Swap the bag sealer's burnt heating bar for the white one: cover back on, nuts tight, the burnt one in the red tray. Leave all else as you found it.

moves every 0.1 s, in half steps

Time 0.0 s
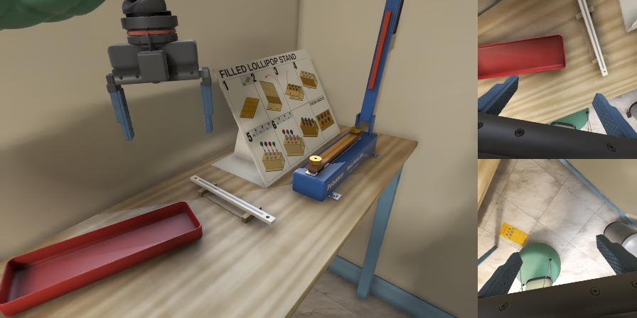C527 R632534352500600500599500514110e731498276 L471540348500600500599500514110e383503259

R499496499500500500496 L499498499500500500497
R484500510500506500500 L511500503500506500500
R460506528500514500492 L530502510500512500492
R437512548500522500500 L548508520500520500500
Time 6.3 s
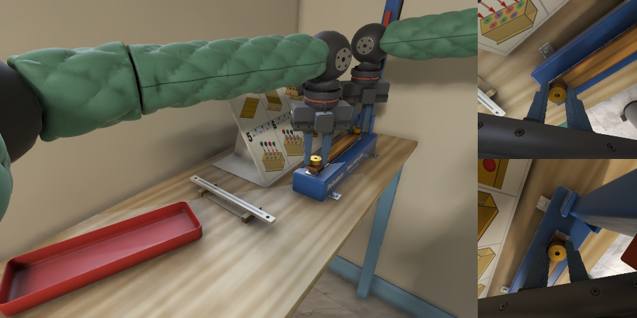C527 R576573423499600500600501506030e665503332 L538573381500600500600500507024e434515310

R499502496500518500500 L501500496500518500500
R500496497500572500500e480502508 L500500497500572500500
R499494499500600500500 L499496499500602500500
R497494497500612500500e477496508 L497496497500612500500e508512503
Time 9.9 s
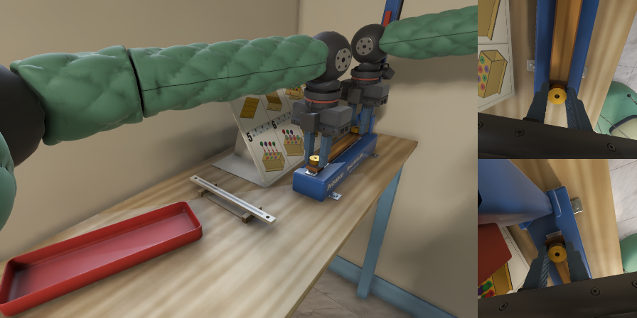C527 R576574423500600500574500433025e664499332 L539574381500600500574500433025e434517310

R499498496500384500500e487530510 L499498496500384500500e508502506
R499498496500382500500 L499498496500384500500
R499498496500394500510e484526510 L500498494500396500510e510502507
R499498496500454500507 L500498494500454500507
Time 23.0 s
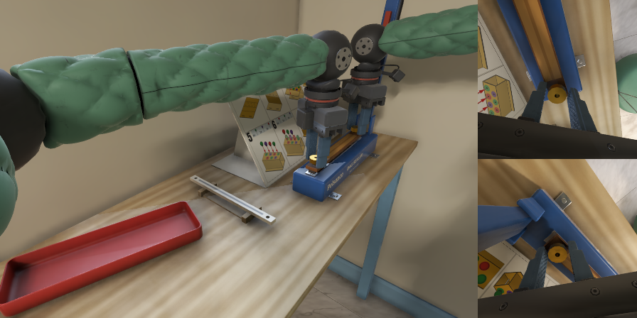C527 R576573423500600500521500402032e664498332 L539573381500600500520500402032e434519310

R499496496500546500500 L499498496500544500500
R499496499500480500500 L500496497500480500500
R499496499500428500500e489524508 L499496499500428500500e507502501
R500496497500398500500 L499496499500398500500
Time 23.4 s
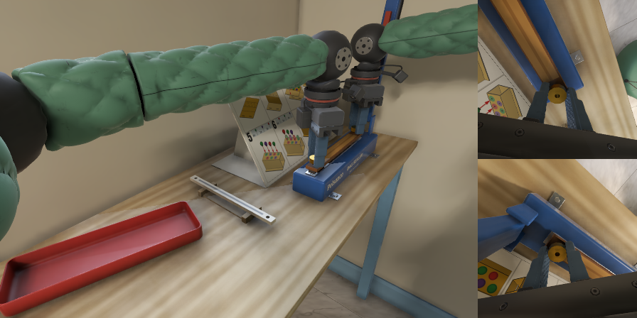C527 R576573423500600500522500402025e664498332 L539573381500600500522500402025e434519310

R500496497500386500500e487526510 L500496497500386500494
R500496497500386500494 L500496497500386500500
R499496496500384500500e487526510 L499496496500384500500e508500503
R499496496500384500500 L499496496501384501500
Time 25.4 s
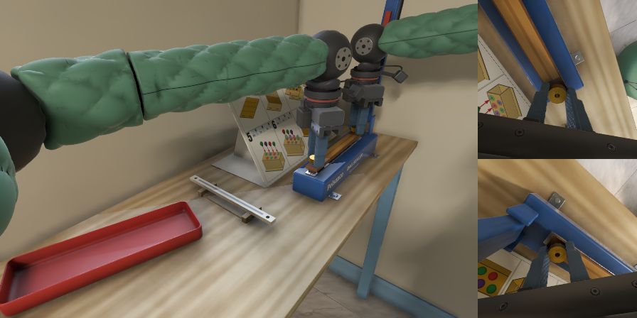C527 R576574423500600500522500402025e664498332 L539573381500600500523500403025e434519310

R499494496500386500500 L500496497500388500495
R497494497500382500500e487530510 L500496497500384500500e510502504
R497494497500382500500 L500496497500384500500
R499494496500384500500e487526510 L500496497500386500500e511502506
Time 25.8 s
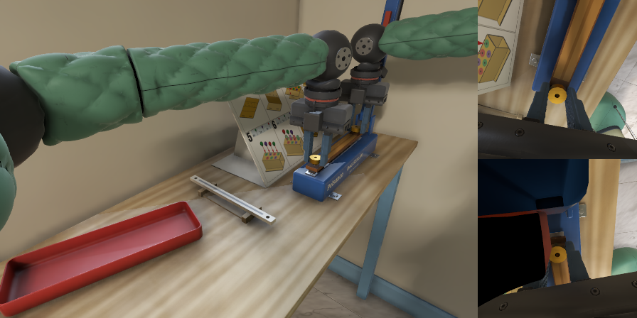C527 R576573423500600501586500449025e665502332 L539573381500600500586500449025e434517310

R499494496499384501500 L500496497500384500500
R499494496500392500500e484522510 L500496497500392500500
R499494496500430500500 L500496497500432500500
L500496497500474500500
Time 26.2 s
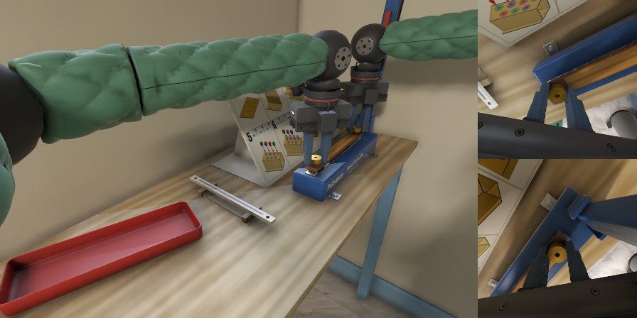C527 R576573423500600500598500517025e666504332 L538573381500600500598500517025e434517310

hold
hold
R500496497
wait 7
R500496497500502500510 L500496497500504500510
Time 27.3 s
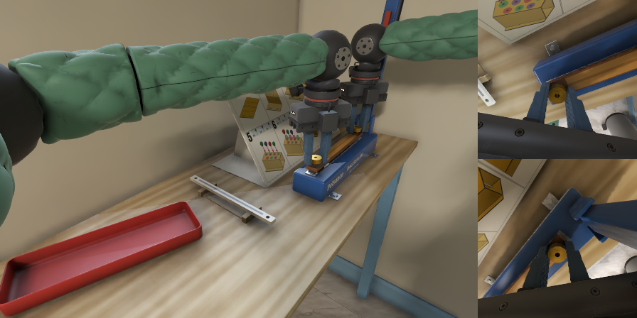C527 R576573423500600500598500519025e665504332 L538573381500600500598500520025e434517310

R500496497500514500507 L500496497500516500507
R499494496500534500500 L500496497500536500500
R497494497500568500500e476502510 L500498497500570500500
R497496497500598500500 L499498499500598500500e508516506
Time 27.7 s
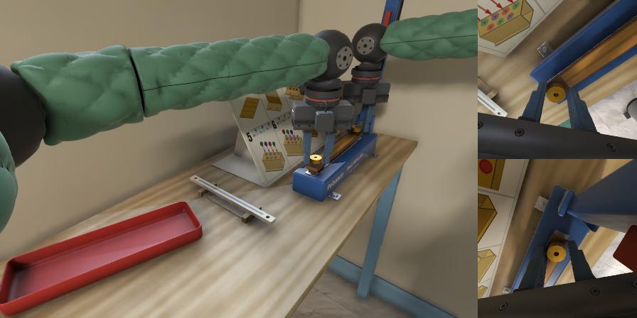C527 R576573422500600500599500485032e665503332 L539573381500600500599500484032e434517310

R499496499500614500500 L497498497500612500500
R500498497500616500500e477500508 L497496497501616499500e507512507
R500498497500614500500 L499498499500616500500
R499494499500614500500e479498507 L499496499500614500500e508510503
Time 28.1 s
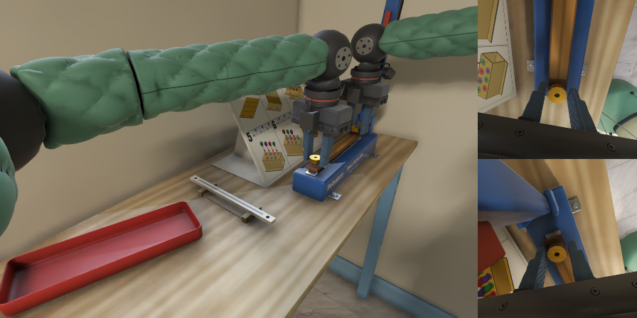C527 R576573422500600500556500417032e664500332 L539573381500600500555500416032e434519310

R499496499500614500500 L500498497500614500500
R497496497500604500488e477494506 L499496499500604500488
R499498496500548500500 L499498499500548500500
R500494497500480500500 L499496499500480500500
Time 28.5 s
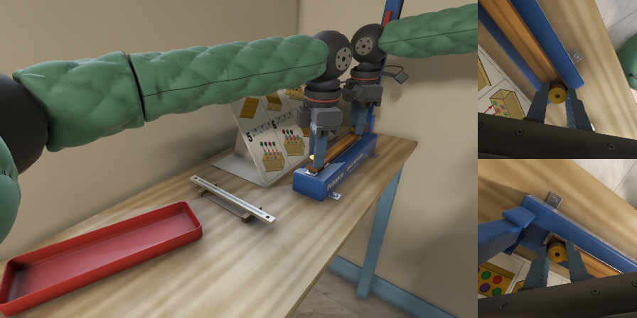C527 R576573422500600500508500400025e663497332 L539573381500600500507500400025e434520310

R500494497500428500500 L499496499501428499500e507502504
R500494497500402500500 L499496499501400499500
R500494497500390500494e487528510 L499496499500390500500e508500506
R500494497500390500500 L499496496500390500500
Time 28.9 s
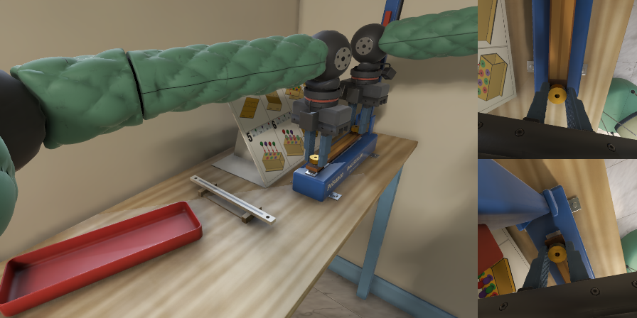C527 R576573422500600500570500429025e664500332 L539573381500600500570500429025e434518310

R500494497500388500500e487528510 L499496496500388500500
R500494497500392500500 L499496496500390500500
R499494499500390500500e484522510 L499496496500390500500e514502506
R500494497500398500510 L500496497500400500510
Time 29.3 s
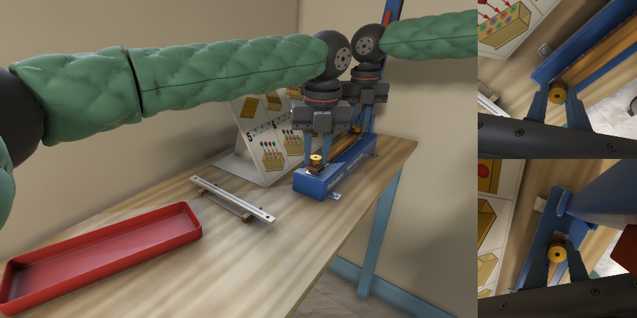C527 R576573422500600500600500499025e665503332 L538573381500600500600500499024e434517310

R499494499500454500507 L500496497500454500507
R499494499500520500500 L500496497500520500500
R499496496500572500500e480500508 L500496497500572500500e508510503
R499498496500602500500 L499498499500602500500
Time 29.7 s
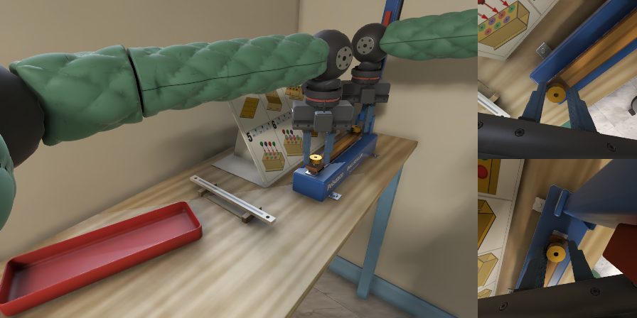C527 R576573422500600500598500479032e665503332 L539573381500600500598500479031e434517310

R497496497500614500500e479496507 L499498499500612500500
R499498499500616500500 L497498497500616500500
R499496499500612500500e477494506 L497496497500614500500e508510509
R499496499500614500500 L499496499500614500500
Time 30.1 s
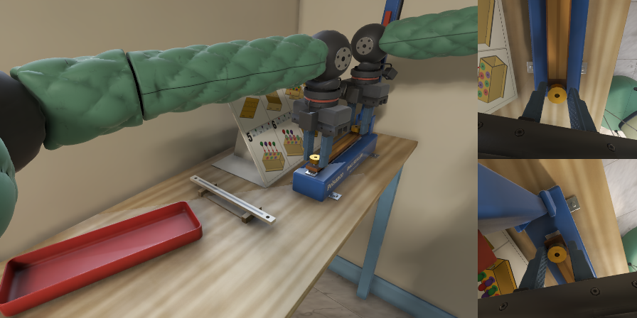C527 R576573422500600500551500414032e664500332 L539573381500600500551500414031e434519310

R499494499501614499500e477496506 L500496497500614500500e507510507
R500498497500604500488 L500498497500604500488
R500498497500548500500 L499496499500548500500
R500496497500482500500e482512510 L499498499500482500500
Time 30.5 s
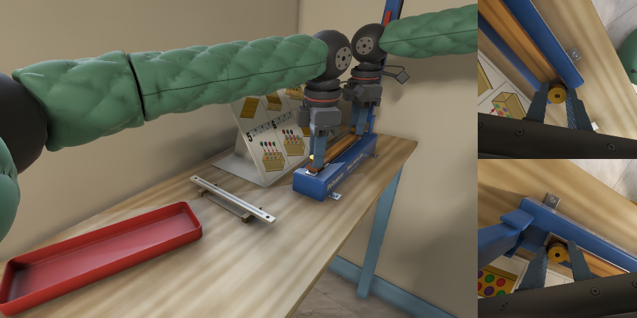C527 R576573423500600500502500400025e664498332 L539573381500600500502500400025e434519310

R497496497501428499500 L499496499500428500500
R497496497501400499500 L499496499501398501500e506504503
R497496497500386500500 L499496499501386501500e506500503
R499496496500384500495 L500496497500386500500
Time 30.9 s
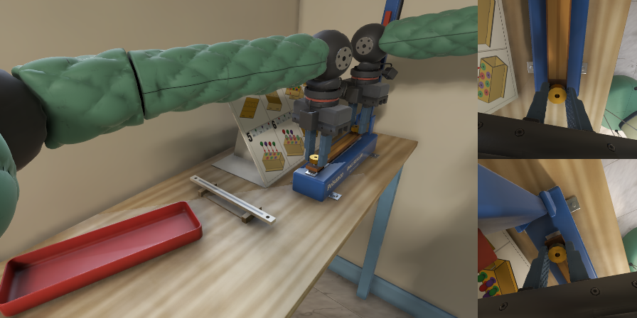C527 R576573423500600500567500425025e664500332 L539573381500600500566500425025e434519310

R499496496500382500500e487528510 L499496496501384499500e507502504
R499496496500384500500 L499496496501384499500
R499496496500386500500e484526510 L499496496500384500500e508502506
R499496496499396499510 L499496496500396500510
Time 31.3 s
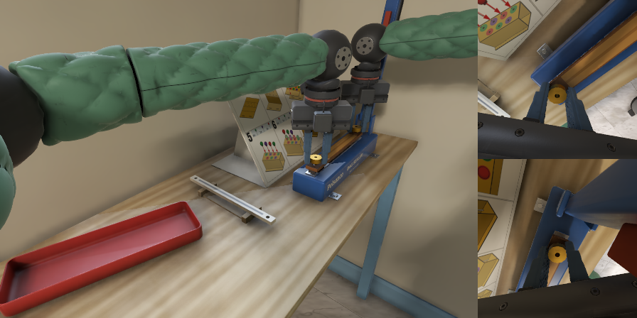C527 R576573423500600501600500499025e665503332 L538573381500600500600500499025e434517310

R499496496499452499508 L500496497500454500507
R499496496499520501500 L500496497500520500500
R499496496500572500500e480502508 L500498497500572500500e508512503
R499496499500602500500 L499498499500602500500
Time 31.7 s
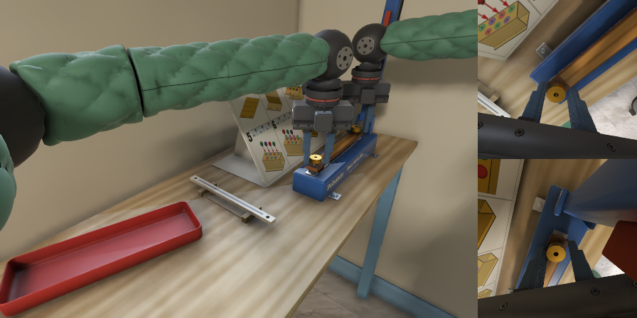C527 R576573422500600500598500479033e666503332 L539573381500600500598500478032e434517310

R497494500500612500500e476494507 L499498499500612500500e506512506
R499498499500614500500 L497498497500614500500
R500496497500616500500e479496507 L497496497500614500500
R500496497500616500500 L499496499500614500500
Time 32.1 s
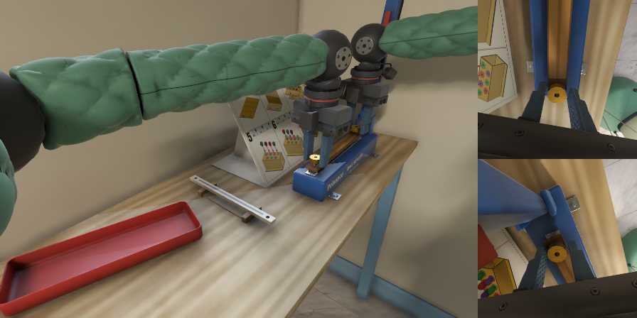C527 R576573422500600500550500413033e664500332 L539573381500600500550500414032e434519310

R499496499500616500500e477494506 L499496499500618500500e510510507
R497498497500602500488 L500498497500602500488
R500496497500546500500 L499496499500546500500
R500494497500480500500 L499498499500480500500
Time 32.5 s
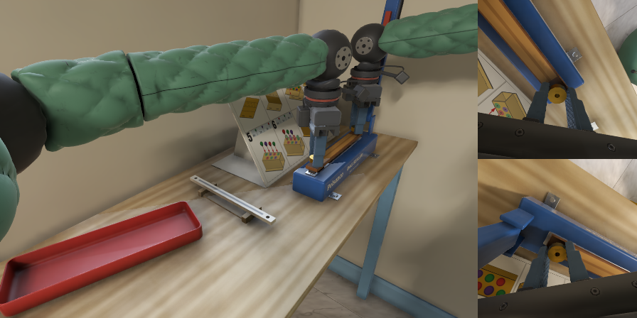C527 R576573422500600500502500400025e664498332 L539573381500600500502500400025e434519310

R500494497500428500500e489522508 L499496499500428500500e508504503
R500494497501400499495 L499496499500398500500
R500494497501386499500e487524510 L499496499500386500494e508502506
R500494497500386500500 L499496496500386500500
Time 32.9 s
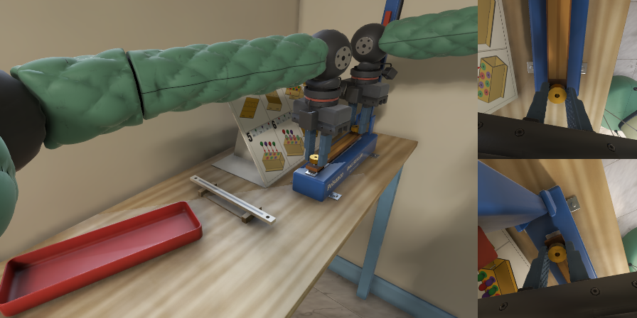C527 R576573423500600500567500426025e664500332 L539573381500600500567500426025e434519310

R499494496500384500500e487526510 L499496496500384500500e510502504
R499494496500386500500 L499496496500384500500
R499494496500386500500e484524510 L499496496500386500500e508504506
R499494496500394500500 L499496496500394500500
